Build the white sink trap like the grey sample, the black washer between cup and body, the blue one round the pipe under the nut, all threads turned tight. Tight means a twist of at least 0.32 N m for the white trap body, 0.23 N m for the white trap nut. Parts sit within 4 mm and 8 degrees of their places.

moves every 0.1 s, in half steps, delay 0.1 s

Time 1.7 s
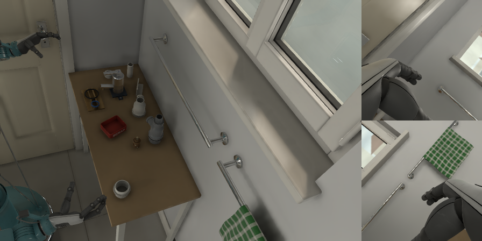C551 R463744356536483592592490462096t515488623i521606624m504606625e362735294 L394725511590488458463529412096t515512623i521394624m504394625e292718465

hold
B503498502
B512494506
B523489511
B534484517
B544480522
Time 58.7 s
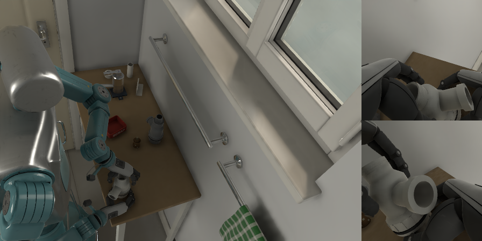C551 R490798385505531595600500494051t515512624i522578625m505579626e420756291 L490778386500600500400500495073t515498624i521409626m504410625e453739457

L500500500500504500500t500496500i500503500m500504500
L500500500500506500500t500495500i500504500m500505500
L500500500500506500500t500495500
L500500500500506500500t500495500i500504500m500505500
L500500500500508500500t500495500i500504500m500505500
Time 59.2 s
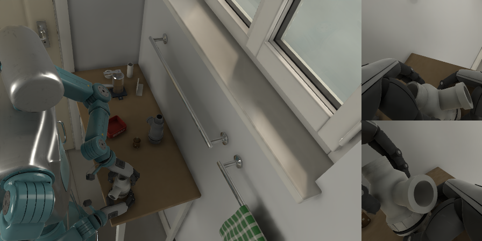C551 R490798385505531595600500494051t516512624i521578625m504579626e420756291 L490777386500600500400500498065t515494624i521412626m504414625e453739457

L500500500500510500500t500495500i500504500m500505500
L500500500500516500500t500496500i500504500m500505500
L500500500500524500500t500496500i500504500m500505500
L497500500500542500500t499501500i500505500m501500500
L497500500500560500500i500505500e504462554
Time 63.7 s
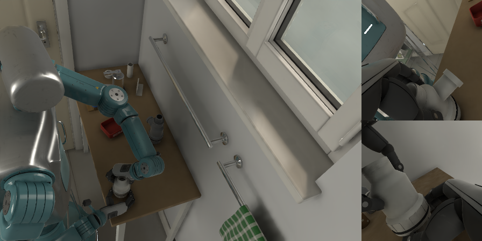C551 R490798385507531595600500493051t517511625i520577625m504578625e419756291 L489778387500600500596500473049t521486625i520422625m503422625e473713431

hold
L499498501500506500500t488460487i501525494m503515495
hold
Lt495470493i501519496m502511497
Lt496489499i500506499m500504499
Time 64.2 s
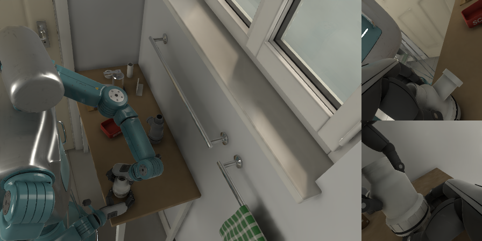C551 R490798385507531595600500492051t517511625i520577625m504578625e418756292 L489778387500600500595500468049t521486625i520422625m503422625e473713430

L500496500t500501500i499499500m499500500
Rt498541488m501489498 L500494500t498501500i500499500m499498500
Lt499501500i500498500m500498500
L500496500t499502500i500497500m500498500
L500496500t498506500i500494500m501495500
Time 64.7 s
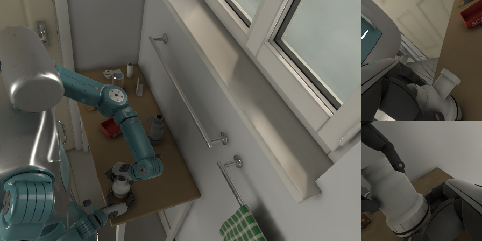C551 R490797385506531595600500494051t514512624i521578625m504579625e420756291 L489777387500600500594500466054t522488625i520420625m502420626e473713430

Lt495511500i500488500m501489500
L501498499i501488500m501489500
L500498500t496505500i501494500m501494500
L500496500t497501500i501500500
L500496500
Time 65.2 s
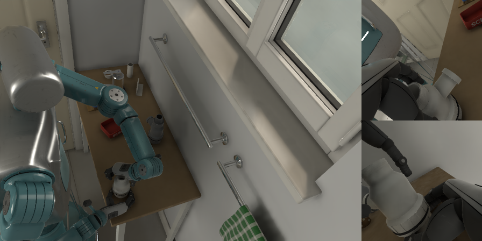C551 R490797385505531595600501495051t514512624i521578625m504579626e420756290 L489777387500600500594500466076t517499625i521407625m503408626e473712430

L501492501
L502474507500496500500
Rt502541488m500487497 L502456518499488499500t500499500
L506456548500466494500e504476576
L511466578500444492500e493478613
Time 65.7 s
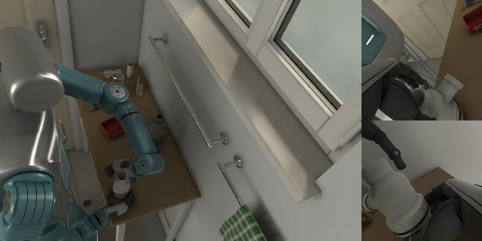C551 R490797385505531595600501495051t514512624i521578625m504579626e420756290 L489771388501600500595499469075t515498625i521409626m504409626e474710434

L513476596500432489500
L513480599498428487500
L513480599498428487500
L514480600497428489500
L514482600500428489500e437484608
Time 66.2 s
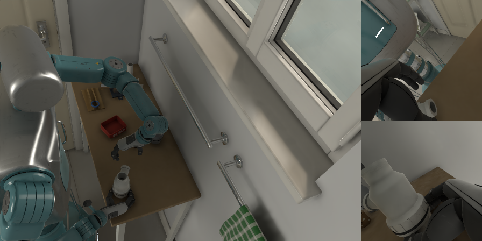C551 R490797385505531595600501495051t514512624i521578625m504579626e420756290 L493764412511599502596489527074t516498625i521409626m504409626e467706466

L514482600500426489500e431482600
L514482600498426487500e425484589
L514480600498428487500e421486579
L514482600498428487500e420486568
L516482599498428487500e420486559
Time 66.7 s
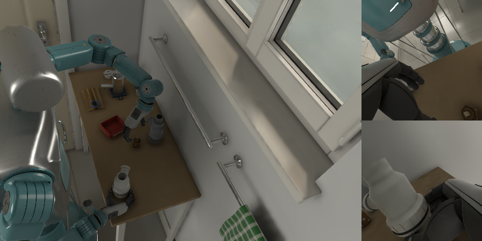C551 R490797385505531595600501495051t514512624i521578625m504579626e420756290 L497759438518598511557481580074t516498625i521409626m504409626e448703491

L511484600497428486500e416486552
L507484599496430485500
L501488599494430483500
L499490599494430483500
L493492599493430482500
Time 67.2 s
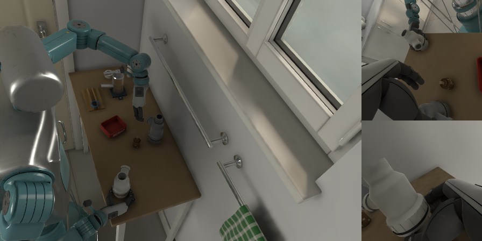C551 R490797385505531595600501495051t514512624i521578625m504579626e420756290 L500755465520596520493481598074t516498625i521409626m504409626e426699505

L490492599491430478500
L485496599490430476500
L479498599490432473500
L476500599488434472500
L472502598490434470500
